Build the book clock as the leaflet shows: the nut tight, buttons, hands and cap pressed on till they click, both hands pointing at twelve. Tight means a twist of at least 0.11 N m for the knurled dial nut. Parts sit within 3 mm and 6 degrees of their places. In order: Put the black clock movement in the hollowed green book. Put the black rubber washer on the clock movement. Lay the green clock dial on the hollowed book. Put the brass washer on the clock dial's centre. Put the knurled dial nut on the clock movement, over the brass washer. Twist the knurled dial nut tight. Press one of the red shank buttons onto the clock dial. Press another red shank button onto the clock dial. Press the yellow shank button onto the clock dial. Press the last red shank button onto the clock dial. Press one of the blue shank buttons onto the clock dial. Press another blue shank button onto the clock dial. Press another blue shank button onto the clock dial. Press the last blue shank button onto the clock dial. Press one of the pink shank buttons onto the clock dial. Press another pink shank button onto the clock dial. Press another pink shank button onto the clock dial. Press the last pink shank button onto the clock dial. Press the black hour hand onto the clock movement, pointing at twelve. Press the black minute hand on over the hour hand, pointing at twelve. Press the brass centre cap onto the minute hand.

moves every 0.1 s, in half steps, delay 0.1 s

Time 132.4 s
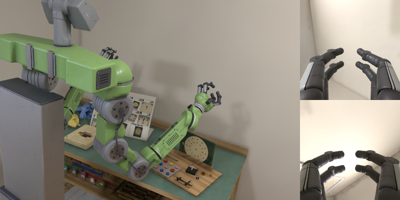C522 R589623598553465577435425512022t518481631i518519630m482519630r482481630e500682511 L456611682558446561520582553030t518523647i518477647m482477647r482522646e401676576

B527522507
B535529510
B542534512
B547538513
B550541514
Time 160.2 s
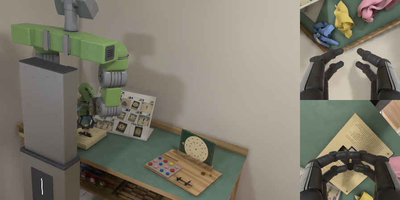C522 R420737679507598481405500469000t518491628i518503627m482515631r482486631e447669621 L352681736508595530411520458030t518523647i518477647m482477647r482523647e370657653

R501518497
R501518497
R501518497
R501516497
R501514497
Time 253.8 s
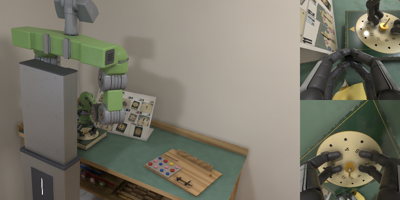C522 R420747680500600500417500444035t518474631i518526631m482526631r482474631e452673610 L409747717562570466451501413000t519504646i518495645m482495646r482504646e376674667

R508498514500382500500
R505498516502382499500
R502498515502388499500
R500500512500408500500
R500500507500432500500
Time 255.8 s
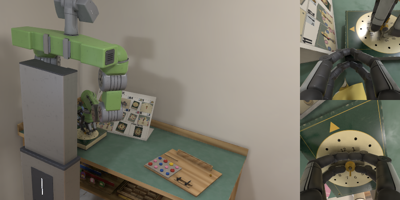C522 R421747687500600500571500430000t518492625i518504623m482518629r482482629e451676616 L409747717562570466451501413000t519504646i518495645m482495646r482504646e376674667

R502498496500522500500t500501499i500498499m500483490r500517490
R505498492500548500500t501499500i500499500m500485492r500515492
R506498487500580500500t501498501i500502501m500488494r500513494
R507498484500604500500t500498501i500503502m500489495r500511495
R505498481500614500500t500498501i500504502m500490495
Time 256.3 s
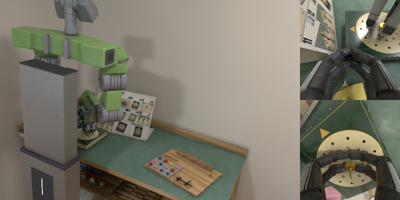C522 R422747685500600500535500406000t519490626i518505624m482518629r482482630e452675614 L409747717562570466451501413000t519504646i518495645m482495646r482504646e376674667

R502498480500616500500r500510495 L500506496
R498500480500616500500m500491495
R493500481500616500500
R490500483498616501500t500500499i500499499m500490494r500511494 L500504496
R488500484498616501500t500501499m500489494r500512493
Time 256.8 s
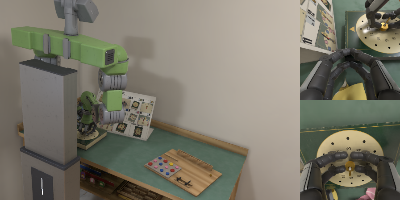C522 R421747681500600500435501424004t519488627i518508626m482517629r482482630e452673611 L409747717562570466451501413000t519504646i518495645m482495646r482504646e376674667

R486500488500616500500i500498499m500488494r500513493
R483500491500616500500t500502499i500497499m500487493r500514492
R483498494500616500500
R482498497500616500500
R482500501501616502500t500499500i500501500m500488493r500513493 L500506496
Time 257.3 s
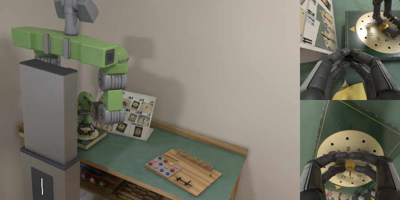C522 R417747680501600500402501521000t519490626i518505624m482517629r482482630e450669612 L409747717562570466451501413000t519504646i518495645m482495646r482504646e376674667

R484500505501616502500t500499501m500489494
R486498508500616500500t500499501i500502501r500512494
R488498512500616500500r500511494 L500504496
R489498513501616502500
R495498515501616502500 L500506496
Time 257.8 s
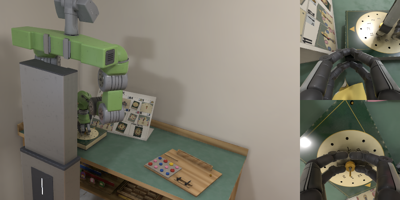C522 R414747682501600500461501592002t519489627i518507625m482518629r482483629e448665616 L409747717562570466451501413000t519504646i518495645m482495646r482504646e376674667

R499498514500616500500
R502500515500616500500
R506500515500618500500r500511494
R510498513502618499500
R513498511502616499500i500499500
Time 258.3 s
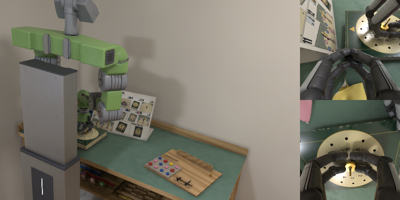C522 R415747687500600499570501571002t519489627i518507625m482518629r482483629e446660621 L409747717563570466451501413000t519504646i518495645m482495646r482504646e376674667

R516498507500616500500m500488494
R518498503500616500500
R518498499500612500500
R514498496500592500500
R510498497500566500500i500501500
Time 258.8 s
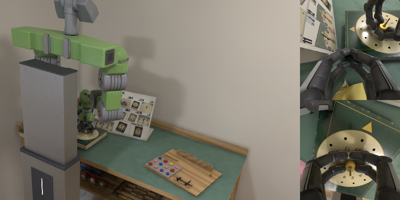C522 R419747688499600500597500476001t519489627i518506625m482518629r482483629e448658621 L409747717563570466451501413000t519504646i518495645m482495646r482504646e376674667

R505498497500536500500m500489494
hold
R502498499499502498500
Rm500488494e506546487
hold
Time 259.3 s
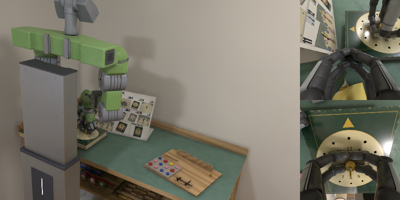C522 R420747688500600500589500454002t519489627i518507625m482518629r482483629e448658621 L409747717563570466451501413000t519504646i518495645m482495646r482504646e376674667

hold
R502498499501502502500t500496501i500504501m500493496r500507496
R502498499501506502500t500490503i500512504m500501499r500498499
Rt500486505i500517505m500507501r500492501
Ri500515504m500508501r500491501
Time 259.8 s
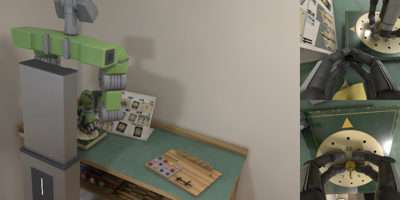C522 R420747688500600500588500452016t519482629i518514628m482519629r482481629e449658621 L409747717563570466451501413000t519504646i518495645m482495646r482504646e376674667

Ri500509502m500507502r500493502
R499500498500494500500t500498500m500503501r500497501
R497500499500472500500t500499499m500501500
R493500500500446500500
R487500501500418500500
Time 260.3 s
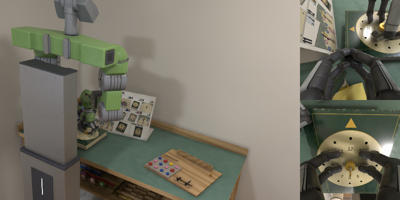C522 R419747688500600500596500471036t519474631i518526630m482526631r482474631e448659621 L409747717562570466451501413000t519504646i518495645m482495646r482504646e376674667

R484498500500394500500
R484498496500384500500
R484500493500384500500
R487502489500384500500
R487500487500382500500
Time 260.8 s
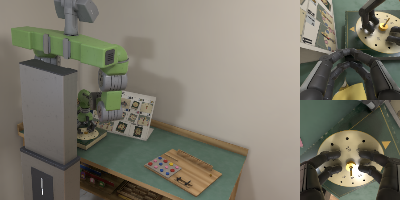C522 R415747687500600500581500558036t519474631i518526630m482526631r482474631e447661621 L409747717563570466451501413000t519504646i518495645m482495646r482504646e376674667

R490500483500382500500
R494498482501382502500
R499498482500384500500
R500500481500384500500
R506500483500384500500
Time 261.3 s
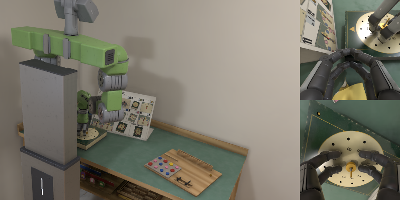C522 R414747683500600500487500599036t519474631i518526630m482526631r482474631e447665617 L409747717563570466451501413000t519504646i518495645m482495646r482504646e376674667

R509500483498384501500
R512500486500384500500
R514500489500382500500
R518500492499382498500
R518500494499384498500
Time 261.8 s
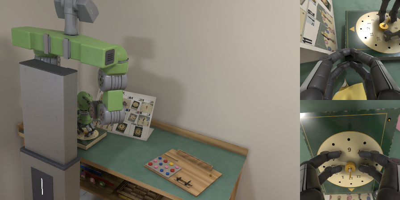C522 R416747680500600500407500536036t519474631i518526630m482526631r482474631e450669612 L409747717563570466451501413000t519504646i518495645m482495646r482504646e376674668

R518500499500382500500
R516498504500382500500
R517500506500384500500
R515500510500384500500
R512500512500382500500
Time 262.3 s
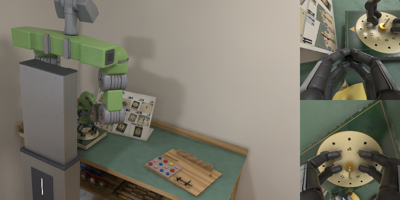C522 R421747681500600500431500427036t519474631i518526630m482526631r482474631e452673611 L409747717562570466451501413000t519504646i518495645m482495646r482504646e376674668

R508498514500382500500
R505498516500384500500
R501498518502388499500
R498500513503406501500
R498500508500432500500 L500504496
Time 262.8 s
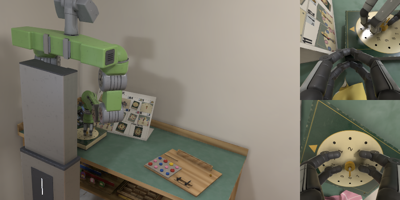C522 R422747685500600500525500403036t519474631i518526630m482526631r482474631e452675614 L409747717563570466451501413000t519504646i518495645m482495646r482504646e376674667

R499498503500464500500
hold
hold
hold
R499500503500478500500t500504500i500497500m500497500r500503500
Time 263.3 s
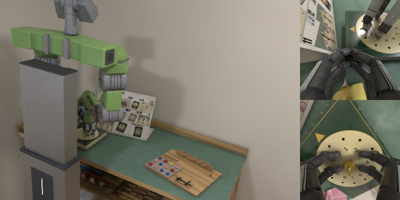C522 R422747685500600500541500409036t519474631i518526630m482526631r482474631e452676615 L409747717562570466451501413000t519504646i518495645m482495646r482504646e376674667

R498500504500458500500t500509500i500492500m500492500r500509500
R496498505500454500500t500512500i500488500m500488500r500512500 L500506496
R497500502500460500500t500509500i500488500m500488500r500512500
R497500502500472500500t500507500i500495500m500498500r500502500
R498500501501482502500t500501500i500498500m500498499r500502499
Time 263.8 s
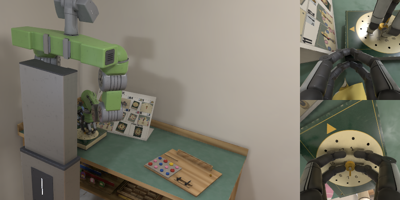C522 R421747687500600500569500428010t519487631i518513631m482518632r482482632e451676616 L409747717562570466451501413000t519504646i518495645m482495646r482504646e376674667

Rt500497498i500495497m500491495r500509495
Rt500502494i500485490m500481489r500519489 L500504496
Rt500510491i500478484m500474483r500527482
R502500499500504500500t500511492i500482487m500473481r500528480
R502498496500522500500t500508496i500489493
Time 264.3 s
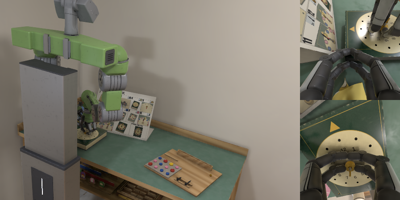C522 R421747687500600500571500430000t519489625i518502623m482517630r482483631e451676616 L409747717562570466451501413000t519504646i518495645m482495646r482504646e376674667

R505498492500544500500t500507497i500489494m500473482r500527481
R506498490500570500500
R508498486500592500500t499505497i500490493m500474483r500526483
R506498483500602500500t499504498i500492494m500476485r500525484
R503500482499604498500t500503498i500493494m500477486r500523485
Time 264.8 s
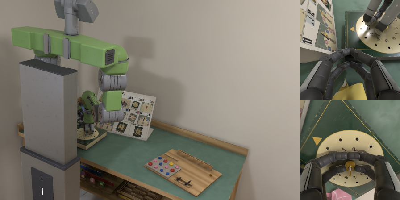C522 R422747685499600500522500402000t518490626i518502625m482517630r482483631e452676614 L409747717562570466451501413000t519504646i518495645m482495646r482504646e376674667

R499500482499604498500i500494495m500478487r500523486
R496500481500604500500m500479487r500522486
R494500482500604500500t500502499i500495496m500479488r500522487
R491500485498604501500m500480488r500521487
R489500486498602501500i500496496
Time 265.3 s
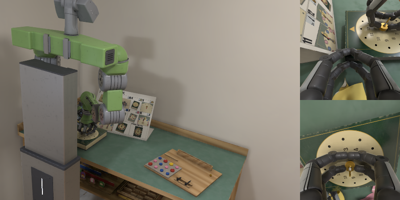C522 R421747681500600500426500433000t519489626i518502625m482517630r482483631e452673611 L409747717562570466451501413000t519504646i518495645m482495646r482504646e376674667

R487500487500602500500
R485500490500604500500i500496497r500521488
R484500493500600500500
R487500494498584501500m500480489
R491500496498560501500
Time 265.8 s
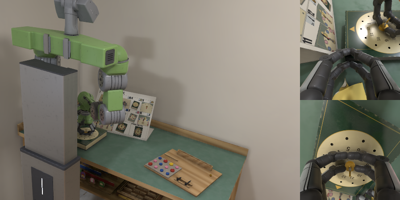C522 R418747680501600500400501509000t519490626i518502625m482517631r482483631e451670611 L409747717562570466451501413000t519504646i518495645m482495646r482504646e376674667

R495500496500532500500r500520488
R497500495500512500500i500496497
Rt500502500
hold
R499500494501502502500
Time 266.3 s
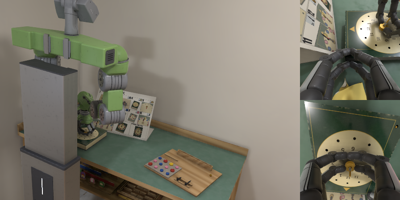C522 R417747680500600500405501530000t519489626i518502625m482517631r482483631e450669612 L409747717562570466451501413000t519504646i518495645m482495646r482504646e376674667

R497500495501516502500m500481489
R493500497500530500500t500501499
R492500498500538500500i500497497
R492500498500540500500
R493500500500540500500t500502499
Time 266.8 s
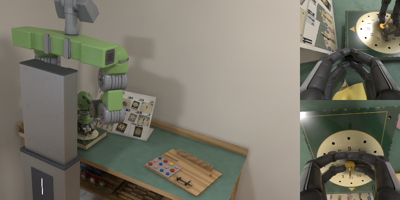C522 R416747680500600500415500553000t519489626i518502624m482517631r482483631e450668613 L409747717562570466451501413000t519504646i518495645m482495646r482504646e376674667

R493500500500538500500i500496497m500480488
R493500500500538500500r500521487
R493500500500538500500 L500502496
R495500499501530502500
R501498497500490500500
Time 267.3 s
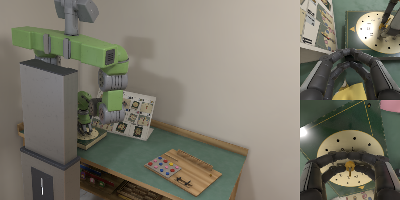C522 R415747681501600500436500577000t519489626i518502624m482517631r482483631e449667614 L409747717562570466451500413000t518504646i518495645m482495646r482504646e376674667

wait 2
Lt500473483i500536475m500536474r500464474
Lt500477486i500531480m500531479r500469479
R499500498501504502500 Lt500481489i500526485m500526484r500474484
R497498499499518503500 Lt500483490i500523487m500524486r500476486
R496498500499532503500m500480488 L500504496t500482490i500525486m500525485r500475485
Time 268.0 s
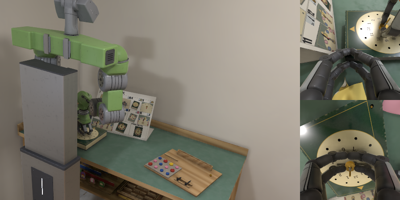C522 R415747681500600500431500573000t519489626i518502624m482517631r482483631e449667614 L408747717562570466451501413000t518505646i518495645m482495646r482505646e376674667

R497500502501538502500 Lt500481489i500526485m500526484r500474484
R496500500501538502500 L501506495t500480488i500527484m500527483r500473483
R496500500500538500500 Lt500479488i500528483m500528482r500472482
R494500501500538500500t500503499i500495497 Lt500478487i500529482m500529481r500471481
R494500501500540500500m500479487 Lm500530480r500470480
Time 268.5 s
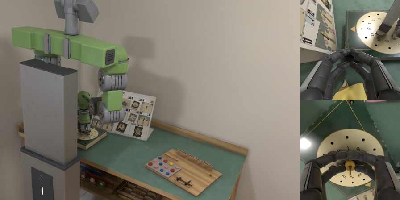C522 R415747682499600500458500591000t519489626i518502624m482517631r482483631e448665615 L409747717562570466451501413000t519505646i518496645m482495646r482505646e376674667

R494500501500540500500 Lt500476486i500530481m500531479r500469479
R494500501500538500500 Lt500476485i500531480m500532478r500468478
R494500501502538499500t500502499m500480488 Lt500475485i500532479m500533477r500467477
R495500503502538499500i500496497 Lt500474484i500533478m500534476r500466476
R493500504501538502500r500520488 Lt499473483i500534477m500535475r500465475
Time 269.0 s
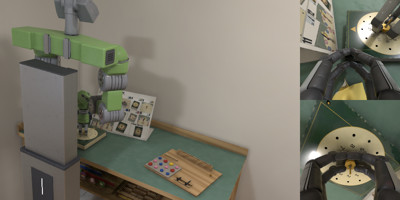C522 R414747683500600500491500600000t519489626i518502625m482517631r482484631e447664617 L408747717562570466451501413000t519505646i518496645m482495646r482505646e376674667

R494500506501538502500 Li500535476m500536474r500464474
R496500505500540500500m500481489 Lt500472482i500536475m500537473r500463473
R495498508500538500500t500504499i500494497m500481490r500520489 Lt500471481i500537473m500538472r500462471
R495498508503532501500t500506499i500492497m500483492r500518491 L502506496i500538472m500538470r500461470
R495496508503518501500i500493497m500490497r500516492 Lt500470480i500539471m500539470r500461469
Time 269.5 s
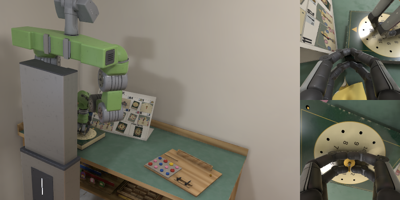C522 R414748684500600499522501598000t519489626i518502625m482505625r482490628e447663618 L408747717562570466451501413000t518505646i518496645m482495646r482505646e375674667

Rt500499504i500509505m500508506r500498503 L503508493
Rr500498502
hold
R499500498500500500500m500505503
Rm500502501r500498502
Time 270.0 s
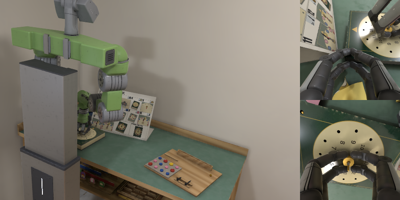C522 R414747684500600500529500596005t519489631i518510630m482510630r482490629e447662618 L408747718562570466451501413000t519505646i518496645m482495646r482504646e375674668

hold
hold
R502500499r500498502
hold
Rm500499500
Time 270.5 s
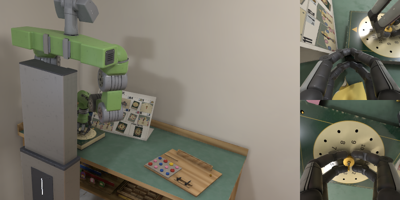C522 R414747684500600500529500596006t519489631i518511631m482511631r482488631e447662618 L408747718562570466451501413000t519505646i518496645m482495646r482504646e375674668

Rr500501500
Rt500498500i500502500m500502500r500499499
Rt500492500i500508500m500508500r500493499
Rt500487500i500513500m500513500r500487499
Rt500487500i500514500m500514500r500486500
hold
